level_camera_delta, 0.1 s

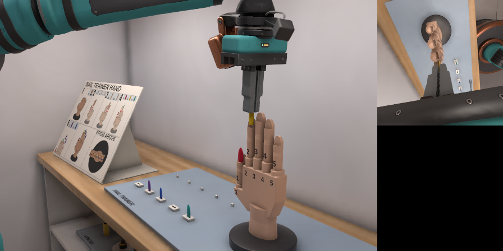R 110 96 665, -4 100 6, -85 0 -53, 2. Camera 363, 0 19 98, 100 2 0

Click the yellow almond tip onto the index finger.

R500507500500500500498
